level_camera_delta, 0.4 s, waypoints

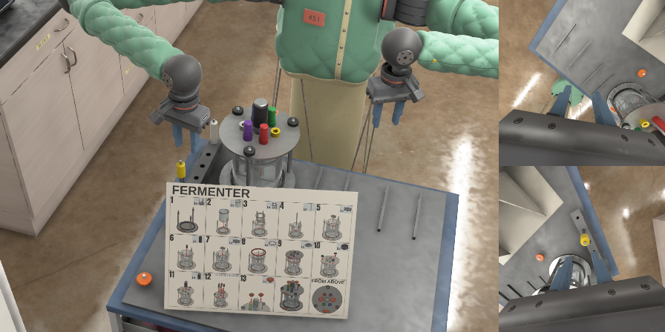R -126 1067 1217, 1 100 1, -87 0 50, 36. L 355 1015 1260, 0 100 0, -98 0 -22, 40. Base. Camera 1304, 2 68 73, 100 -2 0

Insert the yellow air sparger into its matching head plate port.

R483510493499503500503 L500500500 B500500500
